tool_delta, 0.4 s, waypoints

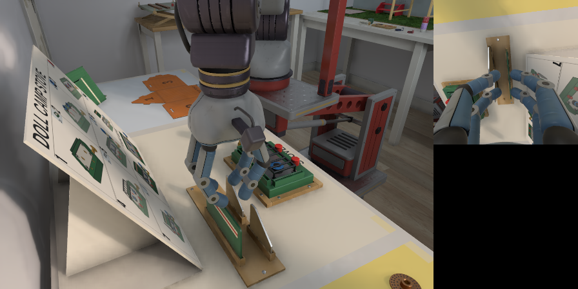R 6 282 355, 1 100 2, -93 1 -36, 16, tips 18 -16 147, 18 16 147, -18 16 147, -18 -16 147. Base. Camera 393, -2 51 86, 100 4 0

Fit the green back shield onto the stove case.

R508505510499500491501t500500499i500500500m500499500r500500500 B500500500
